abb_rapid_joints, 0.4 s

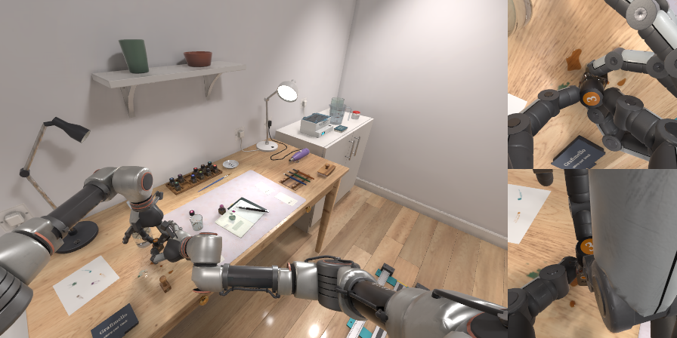R joints 40 18 -69 89 5 -35 127, 692 39 828, 70 55 -45, 66 -75 11, 17, tips 0 -19 144, 23 79 145, 0 15 145, -23 89 140. L joints 76 3 -72 37 -112 89 -94, 695 44 855, 0 0 -100, -58 -81 0, 16, tips 0 17 144, 23 -92 138, 0 -17 146, -23 -91 138. Torso joints 671. Base. Camera 131 -38 1423, 76 -36 -53, -43 -90 0
T_ROB_R: MoveAbsJ [39.6,17.9,-68.7,89.3,4.6,-35.4,127.1], vmax, fine, tool0;
T_ROB_R: g_MoveTo 16.9;
T_ROB_R: Set_thumb [0.0,-19.2,144.0];
T_ROB_R: Set_index [23.0,78.8,144.7];
T_ROB_R: Set_middle [0.0,15.4,145.0];
T_ROB_R: Set_ring [-23.0,88.5,140.4];
T_ROB_L: MoveAbsJ [76.0,2.8,-72.3,36.8,-111.7,88.8,-93.7], vmax, fine, tool0;
T_ROB_L: g_MoveTo 16.4;
T_ROB_L: Set_thumb [0.0,17.3,143.6];
T_ROB_L: Set_index [23.0,-91.9,138.0];
T_ROB_L: Set_middle [0.0,-16.9,145.7];
T_ROB_L: Set_ring [-23.0,-91.1,138.2];
Set_torso [671.3];
Set_base [0.0,0.0,0.0];

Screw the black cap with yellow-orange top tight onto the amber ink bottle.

T_ROB_R: g_MoveTo 2.2;
T_ROB_R: Set_thumb [0.0,10.8,127.0];
T_ROB_R: Set_index [23.0,79.2,144.7];
T_ROB_R: Set_middle [0.0,-28.8,114.4];
T_ROB_R: Set_ring [-23.0,89.2,140.2];
T_ROB_L: MoveAbsJ [76.6,2.7,-73.8,36.2,-110.4,88.3,-116.2], vmax, fine, tool0;
T_ROB_L: g_MoveTo 1.0;
T_ROB_L: Set_thumb [0.0,2.3,137.7];
T_ROB_L: Set_index [23.0,-81.3,143.5];
T_ROB_L: Set_middle [0.0,7.7,134.6];
T_ROB_L: Set_ring [-23.0,-79.6,144.8];
Set_base [0.0,0.1,0.0];
